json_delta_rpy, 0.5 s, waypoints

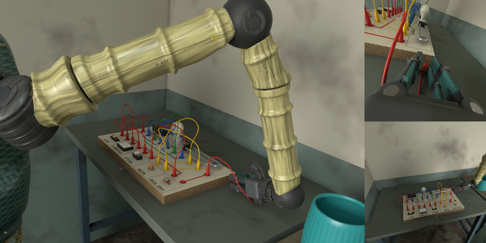R 595 -571 30, 56 76 -33, 81 -59 0, 25. Base. Camera -362 -818 566, 85 42 -33, 46 -89 5

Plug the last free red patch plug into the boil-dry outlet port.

{"arm": {"position": {"x": 1.2, "y": 1.1, "z": 1.4}, "rotation": {"roll": -0.2, "pitch": 0.7, "yaw": -3.4}, "grip": 0.23}}
